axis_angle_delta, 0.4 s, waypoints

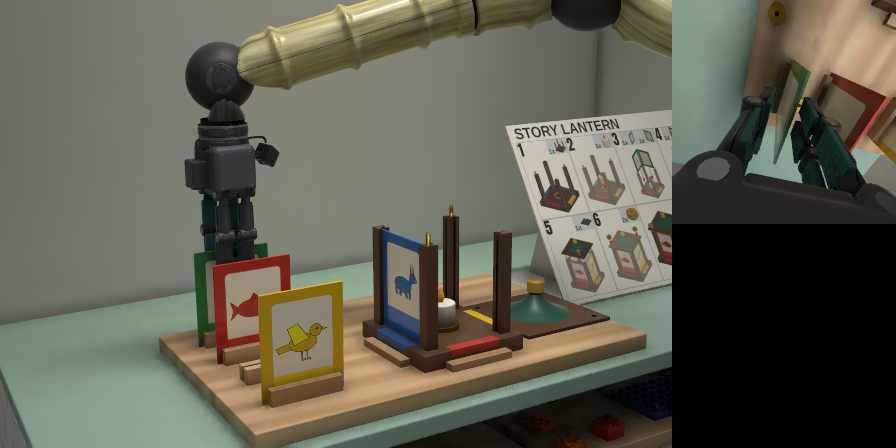R 886 130 140, 0 1 -100, -93 38 0, 30. Camera 73 886 430, 62 -75 -22, -77 -63 -3

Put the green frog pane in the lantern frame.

position: 0.0 0.1 0.0; gripper: 0.0
